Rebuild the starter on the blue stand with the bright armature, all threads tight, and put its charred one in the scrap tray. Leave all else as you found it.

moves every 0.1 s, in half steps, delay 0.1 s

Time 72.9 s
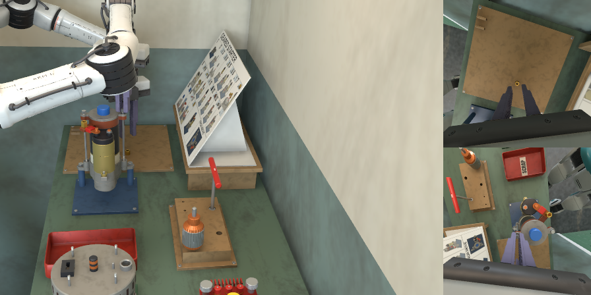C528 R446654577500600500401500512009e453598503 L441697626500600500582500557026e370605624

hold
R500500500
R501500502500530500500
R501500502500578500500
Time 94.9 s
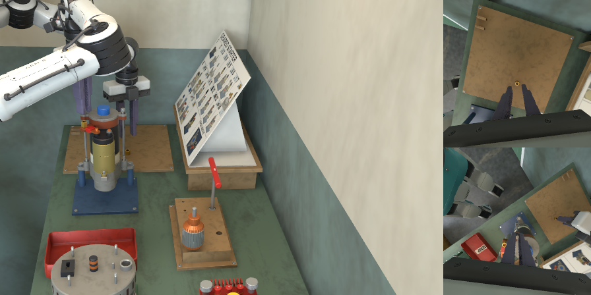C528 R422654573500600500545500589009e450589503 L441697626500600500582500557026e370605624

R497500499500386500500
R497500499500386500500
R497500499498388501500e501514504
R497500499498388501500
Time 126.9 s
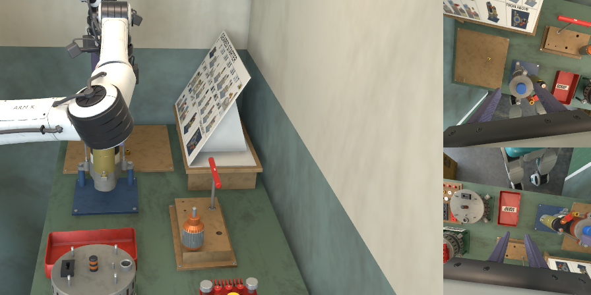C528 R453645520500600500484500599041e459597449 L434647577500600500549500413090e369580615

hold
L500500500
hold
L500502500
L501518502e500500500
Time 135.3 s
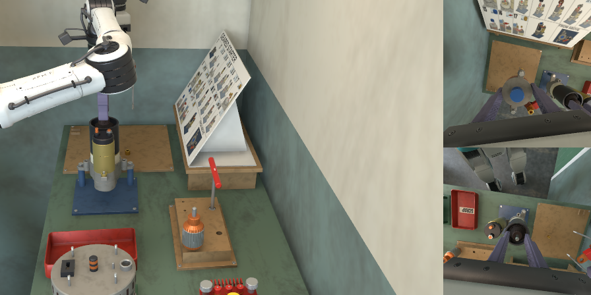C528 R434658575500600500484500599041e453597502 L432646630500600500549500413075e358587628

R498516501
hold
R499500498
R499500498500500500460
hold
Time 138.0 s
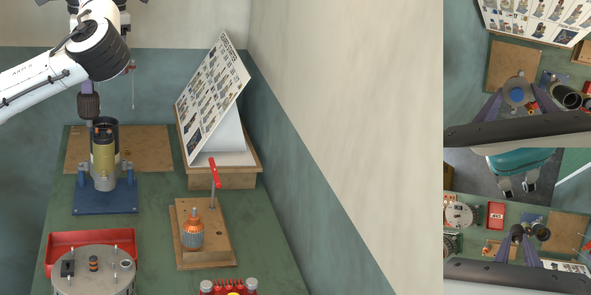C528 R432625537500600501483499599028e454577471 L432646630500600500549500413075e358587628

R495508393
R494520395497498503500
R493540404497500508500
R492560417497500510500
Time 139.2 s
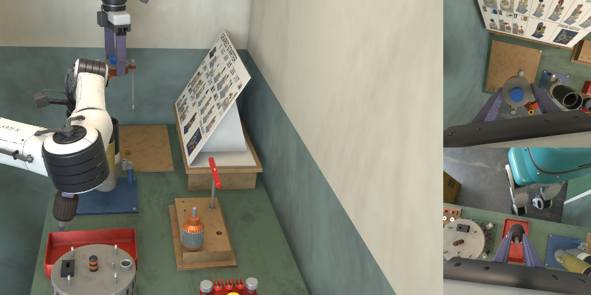C528 R428670501478597496481500598028e453606430 L432646630500600500549500413075e358587628

R500520500
hold
R497494499498500501500
R497492499
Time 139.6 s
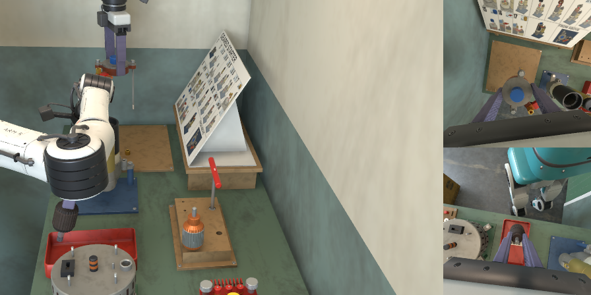C528 R428675501475597496481500598028e453609430 L432646630500600500549500413075e358587628

hold
hold
hold
R502518499
R504540500501500502500
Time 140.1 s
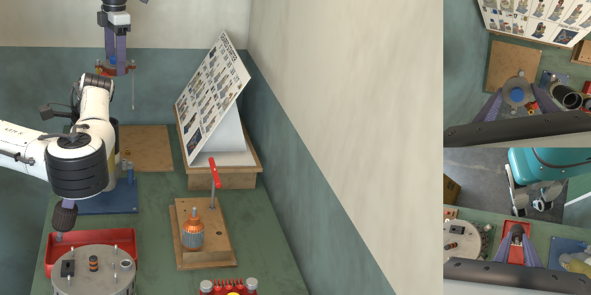C528 R428675501475597495481500598028e453609430 L432646630500600500549500413075e358587628

R504550499
R506548498
R513538501
R523526504
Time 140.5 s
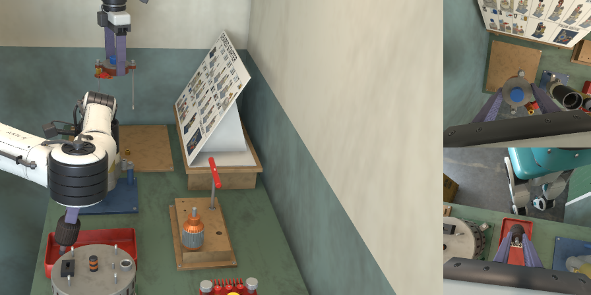C528 R429686501475597495481500598028e454613430 L432646630500600500549500413075e358587628

R535518508
R543526507
R545534506
R541540506
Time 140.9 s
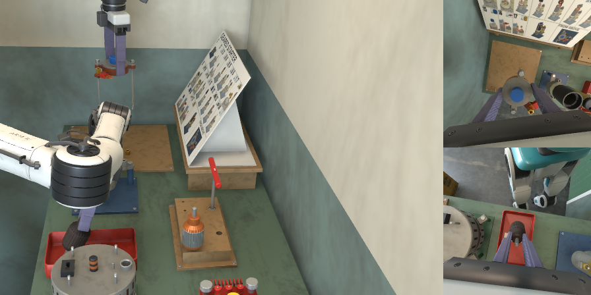C528 R437691503474596495481500598028e455615432 L432646630500600500549500413075e358587628

R539540506
R537540507
R536544505e508508521
R534544506e507510519
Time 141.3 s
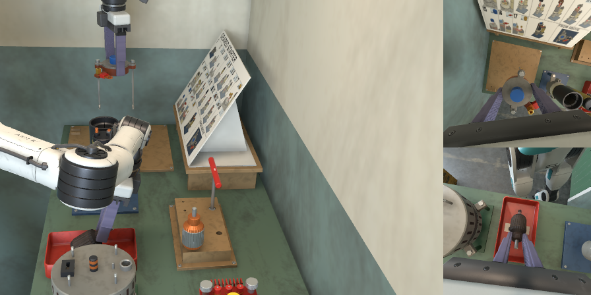C528 R445700504473596495481500598027e456618435 L432646630500600500549500413075e358587628

R529536504e504510511
R520530503e504508509
R511518500
hold
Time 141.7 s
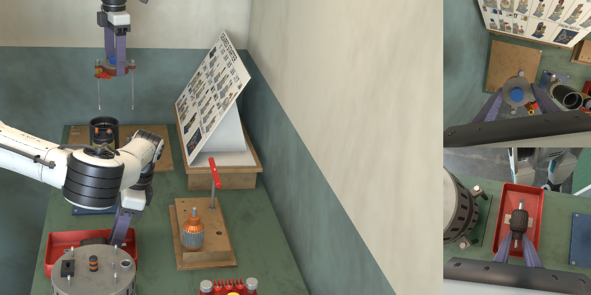C528 R451708506473596495482500598027e457620438 L432646630500600500549500413075e358587628

hold
hold
R502496499500500500500
hold
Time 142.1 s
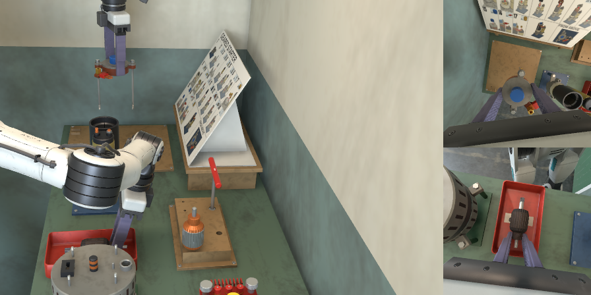C528 R452708506474596495481500598027e457620438 L432646630500600500549500413075e358587628

hold
hold
R500494500
hold
hold
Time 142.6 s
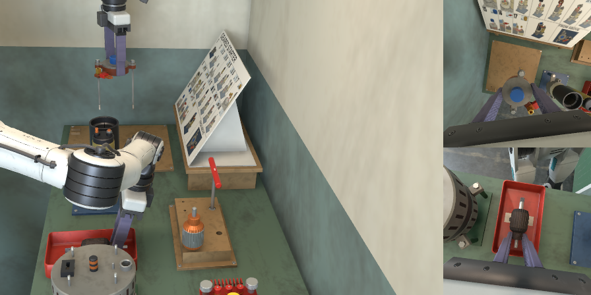C528 R452708506474596495481500598027e457620438 L432646630500600500549500413075e358587628

hold
R500494500
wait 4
R498500501500500500518
hold
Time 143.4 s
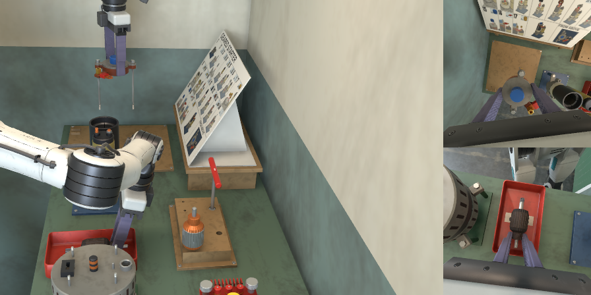C528 R452708505475597495481500598027e457620438 L432646630500600500549500413075e358587628

hold
hold
R499502498
hold
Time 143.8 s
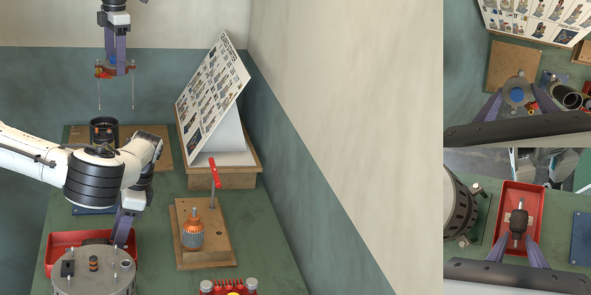C528 R452708506475597495481500598045e457620438 L432646630500600500549500413075e358587628

R501494497499500498500
R502476499500500494500
R503452501502500489500
R504426500504500483500
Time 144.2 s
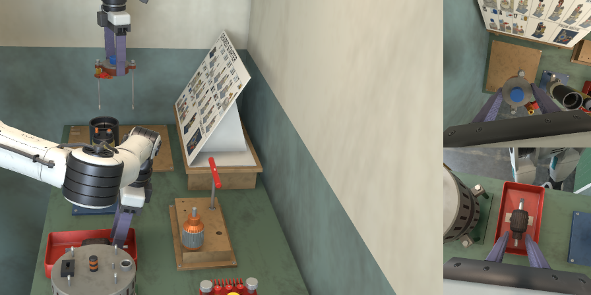C528 R452704506478597495481500598045e457619437 L432646630500600500549500413075e358587628

R506410500504500481500
R507404502504500481500
R518408502502500484500
R539416502502502484500
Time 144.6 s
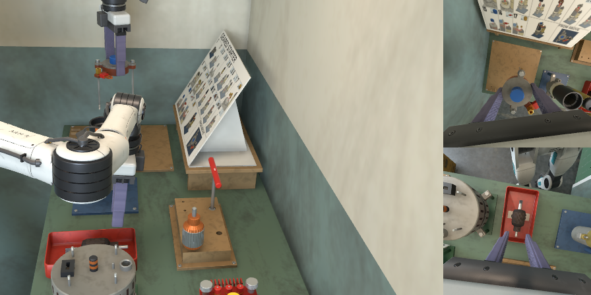C528 R454685506492600499481500598045e455613432 L432646630500600500549500413075e358587628

R561436502501502487500e499472503
R581464503502502493500
R594486504
R598500503499502498500
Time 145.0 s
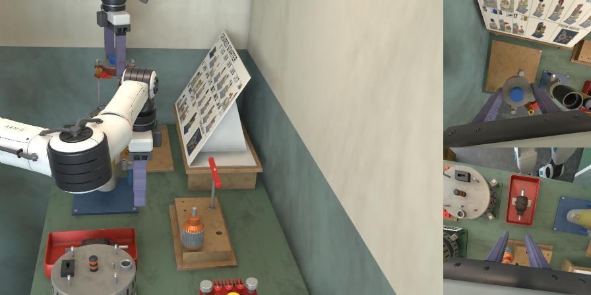C528 R469673507499600501483499598045e454608432 L432646630500600500549500413075e358587628

R595506502
R593506503499502498500
R582506502
R561504502
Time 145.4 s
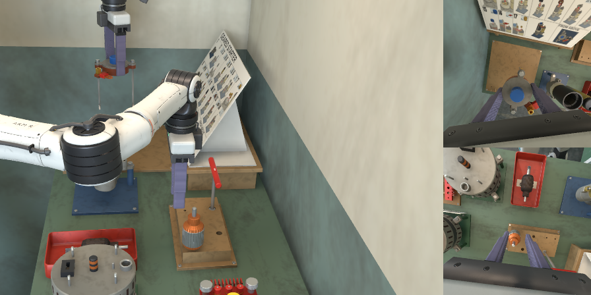C528 R489674507499600500484500599045e457608438 L432646630500600500549500413075e358587628

R537504501
R515502501
R504500500
hold
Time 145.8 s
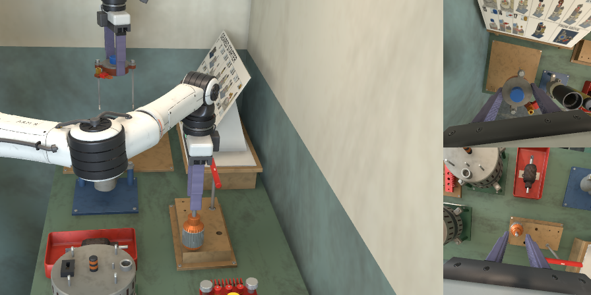C528 R496674507500600500484500599045e459609442 L432646630500600500549500413075e358587628

hold
R502518499
R502536499
R502544499
R500542500
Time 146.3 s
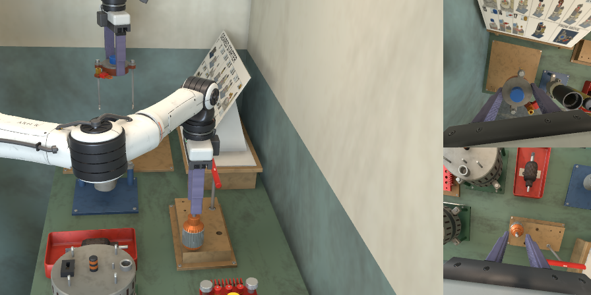C528 R496678507500600500484500599045e459610442 L432646630500600500549500413075e358587628

R500538500
R500532500
R500518500
hold
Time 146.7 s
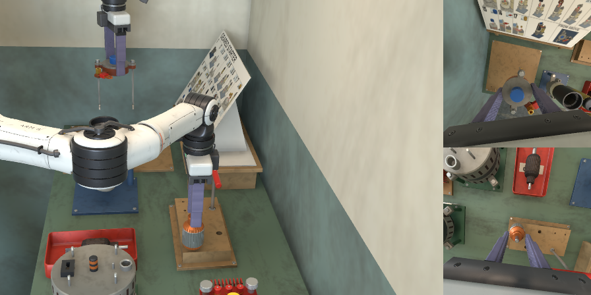C528 R497686507500600500484500599045e459613443 L432646630500600500549500413075e358587628

hold
R499498498500500500460
R499500498500500500460
R500500500500500500460
R500500500500500500465
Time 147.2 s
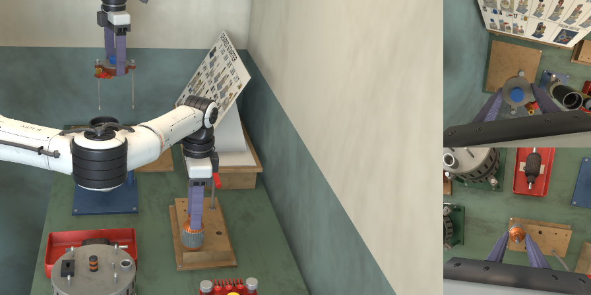C528 R497687507500600500484500599035e459613442 L432646630500600500549500413075e358587628

hold
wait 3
R498472501e500486500
R497444503e497474497
R495408508e500464504
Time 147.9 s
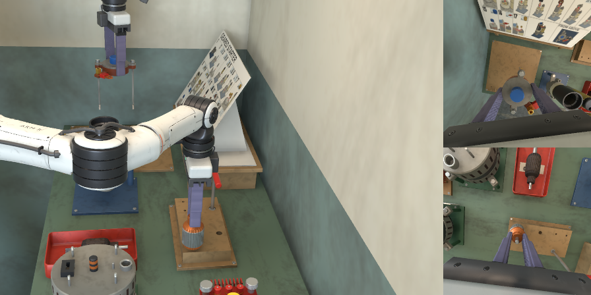C528 R496686507500600500484500599028e459612442 L433646630500600500549500413075e358587628

R488384513
R486376518
R480386521
R479390523
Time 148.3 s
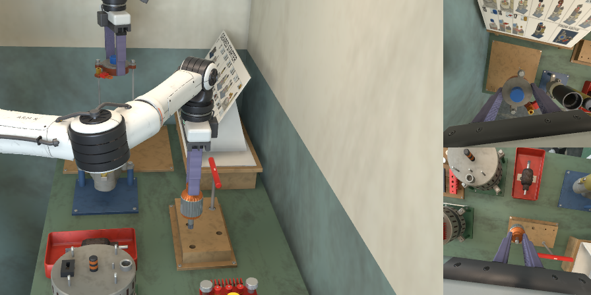C528 R494664510500600500484500599028e459605444 L432646630500600500549500413075e358587628

R478390526
R471394530
R461400539e492442535
R451414551e485428538
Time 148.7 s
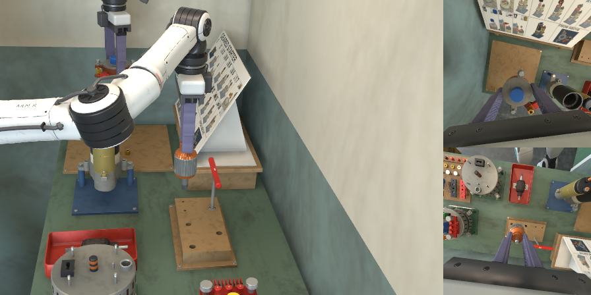C528 R489642515500600500484500599028e459596450 L432646630500600500549500413075e358587628

R442428561e482432543
R435446570e487450550
R429462577e489464556
R425480578e492476557
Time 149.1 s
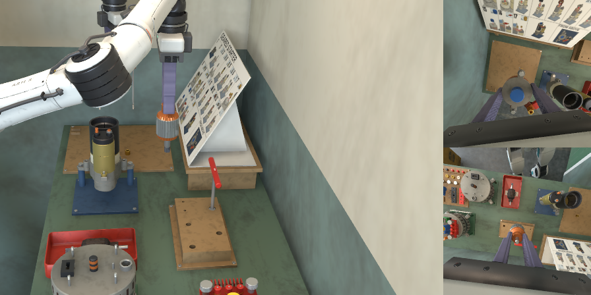C528 R477627528500600500484500599028e456583460 L432646630500600500549500413075e358587628

R426488580e491482559
R426494580e487482565
R424494581e483482567
R423494579e480484570
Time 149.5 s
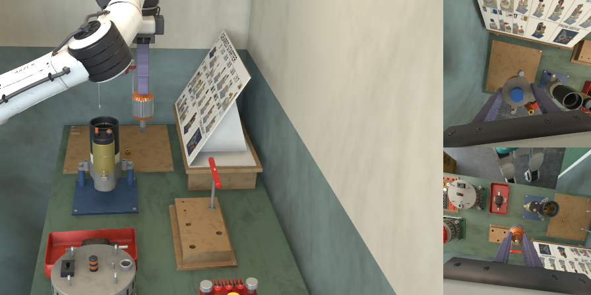C528 R461625546500600499484501599028e454578474 L432646630500600500549500413075e358587628

R423494579e474486572
R426494580e469486574
R427498578502502499500e466490573
R437520565e474502561
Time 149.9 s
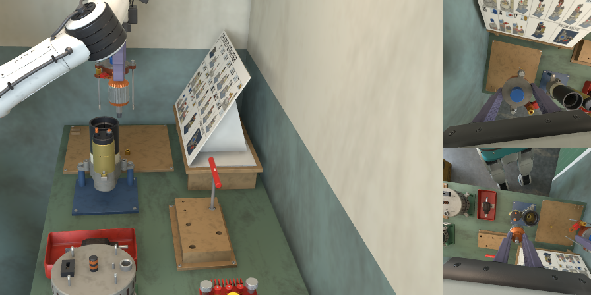C528 R444625564500600499484501599028e449575491 L432646630500600500549500413075e358587628

R452544548e486514546
R476558526e500520523
R492560507e512524504
R501552497e514522497
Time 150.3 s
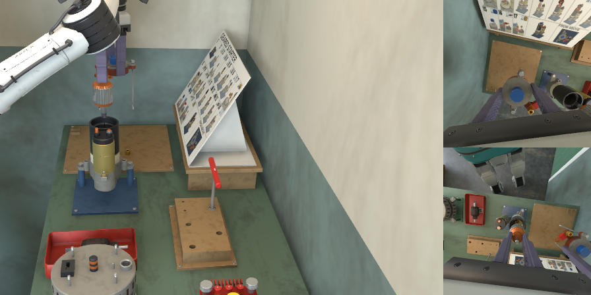C528 R434634575500600500485500599028e445577501 L432646630500600500549500413075e358587628

R500540496e510516498
R499520498e506508500
Re502500499
hold
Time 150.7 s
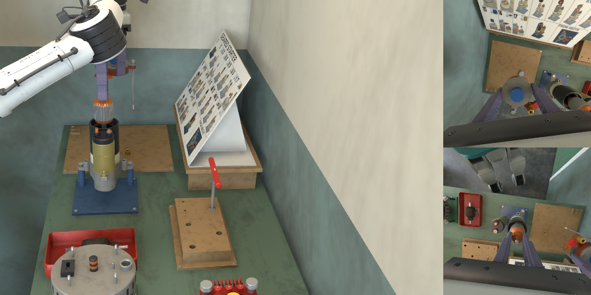C528 R434644575500600500485500599028e448581501 L433646630500600500549500413075e358587628

hold
hold
hold
R499492498
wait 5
R499496498
R499500498
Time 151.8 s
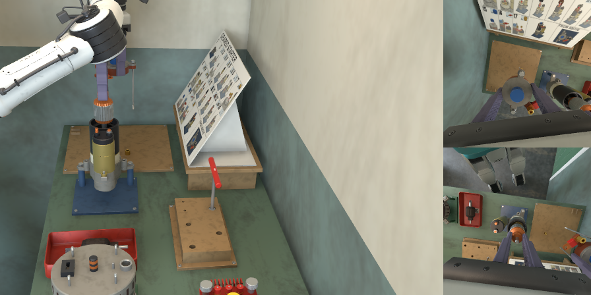C528 R434644575500600500485500599028e448581501 L432646630500600500549500413075e358587628

R499504498
R497506499
R497506499
R499504498
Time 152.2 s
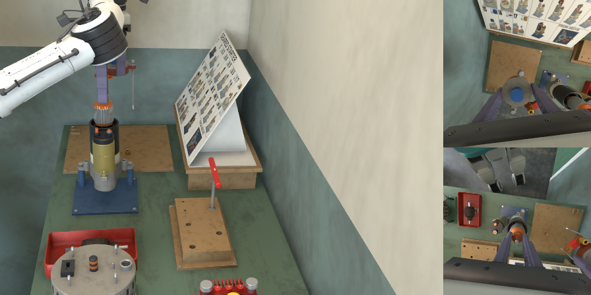C528 R434646575500600500485500599028e448582501 L432646630500600500549500413075e358587628

R499504498
R499504498
R500504500
R500504500
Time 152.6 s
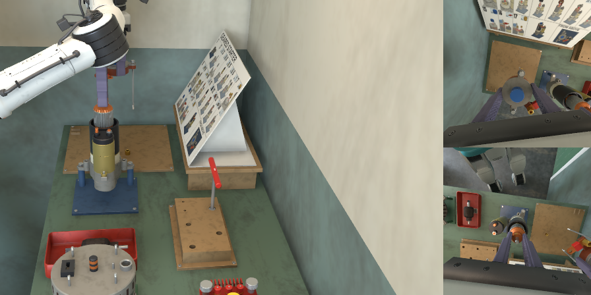C528 R434648574500600500485500599028e449583501 L432646630500600500549500413075e358587628

R497506499
R497506499
R499504498
R499504498
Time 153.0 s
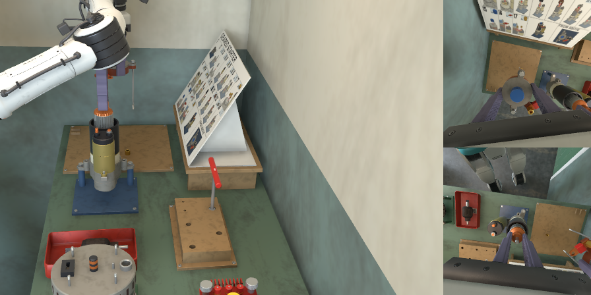C528 R434651575500600500485500599028e449584501 L432646630500600500549500413075e358587628

R497504499
R498504501
R500504500
R500504500
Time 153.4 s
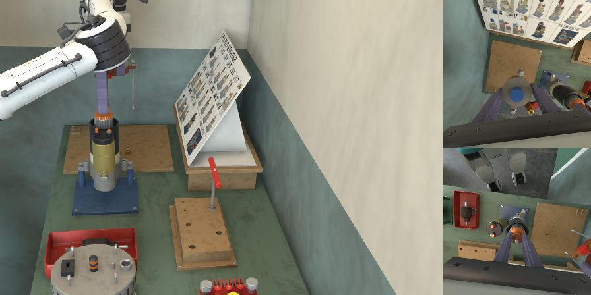C528 R434653575500600500485500599028e450585501 L432646630500600500549500413075e358587628

R499504498
R497504499
R497506499
R499506498
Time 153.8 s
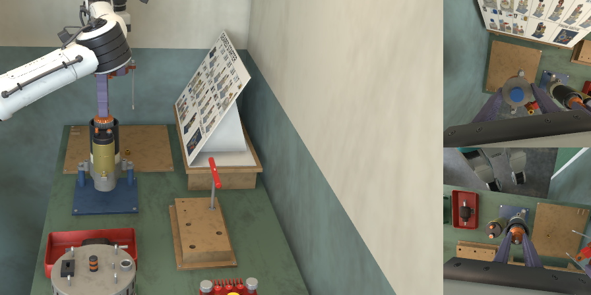C528 R434656575500600500485500599028e450586501 L432646630500600500549500413075e358587628

R499504498
R500504500
R498504501
R497504499
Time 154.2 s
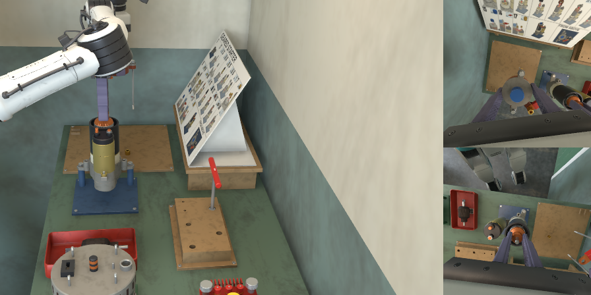C528 R434658575500600500485500599028e451587501 L432646630500600500549500413075e358587628

R499504498
R500504500
R500504500
R498506501
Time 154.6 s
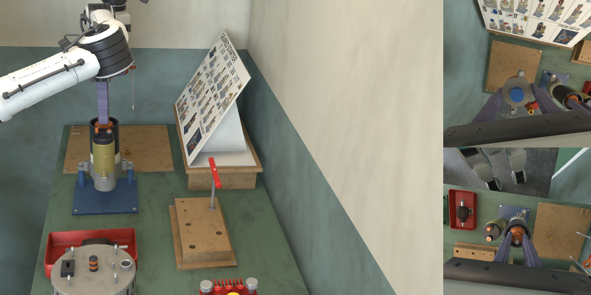C528 R434660575500600500485500599028e451589502 L432646630500600500549500413075e358587628

R497502499
R499502498
hold
hold
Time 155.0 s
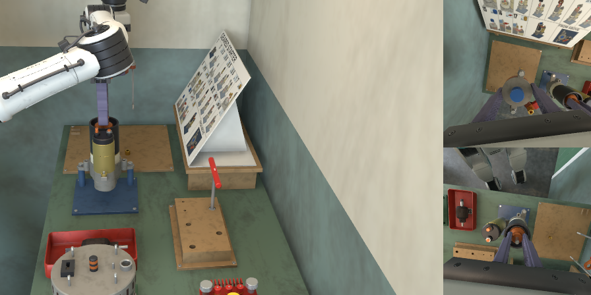C528 R434661574500600500485500599028e451589502 L432646630500600500549500413075e358587628

hold
R500494500
hold
hold
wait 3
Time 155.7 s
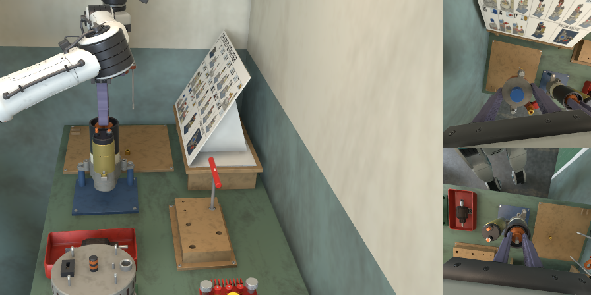C528 R434661574500600500485500599028e451589502 L432646630500600500549500413075e358587628

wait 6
R499500498500500500515
hold
hold
hold
hold
hold
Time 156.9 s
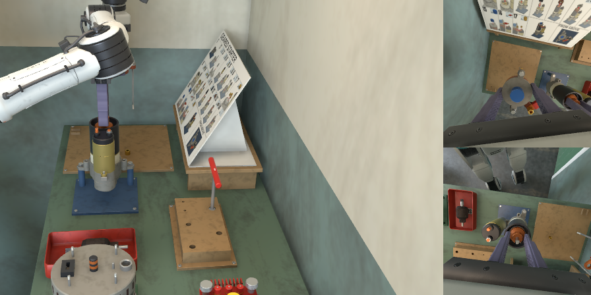C528 R434661574500600500485500599043e451589502 L432646630500600500549500413075e358587628

R500498500
R498482501
R500460500
R507442495500502500500
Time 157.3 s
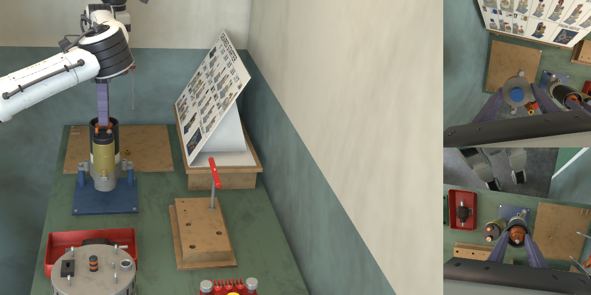C528 R434659575500600500485500599043e451588502 L432646630500600500549500413075e358587628

R518434486500508500500 L499496498
R546454469500522500500 L500498478
R576482451500536500500 L499498453
R589498442500542500500 L499496430
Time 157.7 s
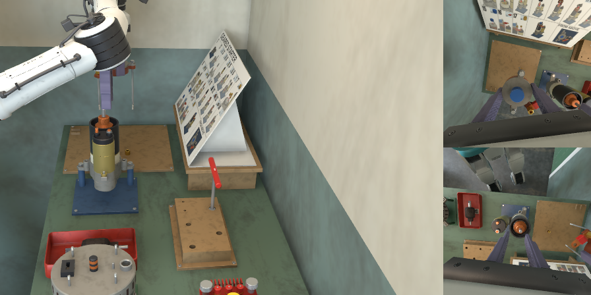C528 R439647571500600500493500600043e451584497 L432646628500600500549500413075e358587628

R591498441500542500500e517496440 L499496419
R589496442499542498500e514498443 L497496415
R589496442499544498500e513504450 L497496415
R590504444500544500500e512510454 L497498415
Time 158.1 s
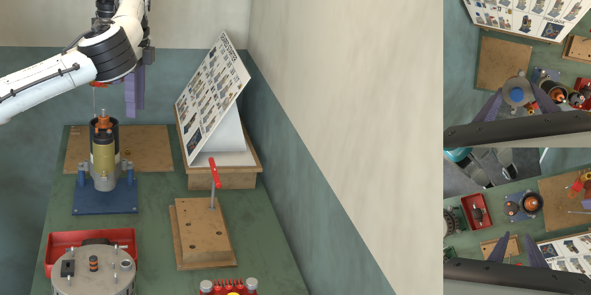C528 R459647559500600501525499597043e456584484 L432646612500600500549500413075e358584626

R592506449500546500500e509510462 L498500413
R593520458501552497500e510514475 L501498414
R592536471503560497500e509520486 L504496417
R589552487503564497500e508526505 L507496431
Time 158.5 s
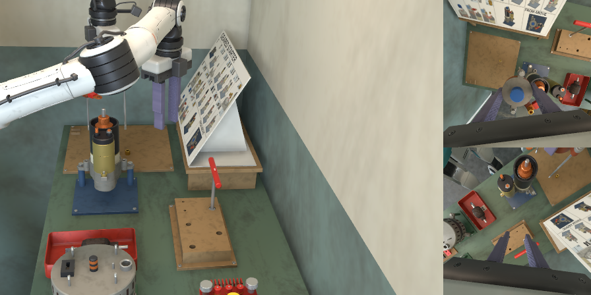C528 R479649548500600501558499581043e458587475 L432646593500600500549500413075e363581621

R584564500502566495497 L507498446
R578570508503566492500 L506498455
R575568510503562492500 L507500457
R559556509502550493500 L507508467
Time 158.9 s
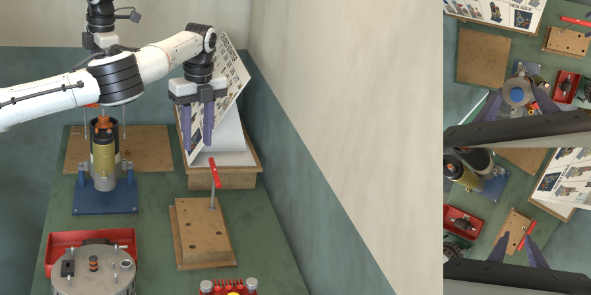C528 R498662547504600502590496543043e460593479 L433646580500600500549500413075e368580616

R542540508502536493500 L504518481
R520520507502518495500 L500514494
hold
hold
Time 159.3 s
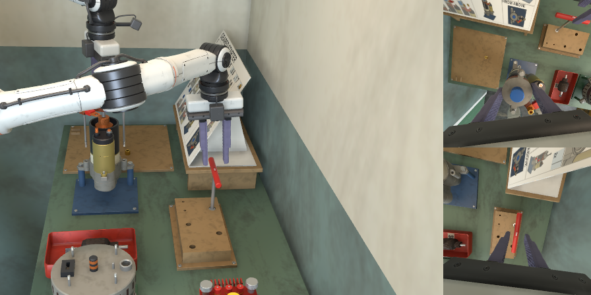C528 R507671548507600501598492516040e460599485 L434649575500600500549500413075e370581614

R500498500
R500498500500500500500 L500498500
hold
hold
